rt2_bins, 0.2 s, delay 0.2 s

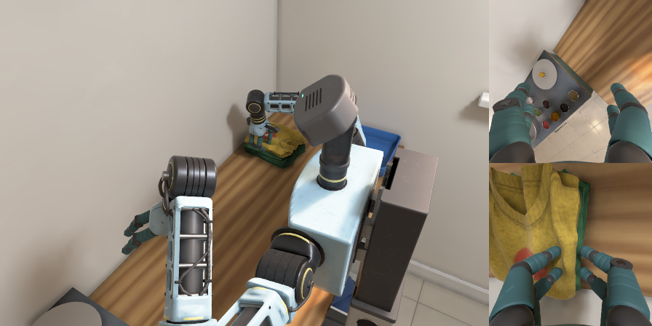R 447 -470 72, -2 -19 -98, 13 97 -20, 25, tips 19 -21 131, 19 21 131, -19 21 131, -19 -21 131. L 299 310 401, 42 3 -91, -75 -56 -37, 112, tips 19 66 131, 19 -66 131, -19 -66 131, -19 67 131. Base. Camera -82 653 987, 37 -68 -63, -89 -45 -4

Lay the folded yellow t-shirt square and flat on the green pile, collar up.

0 128 127 126 128 128 128 197 128 128 128 128 128 128 128 128 128 128 128 128 128 128 128 128 128 128 0 128 128 128 128 128 128 128 128 128 128 128 128 128 128 128
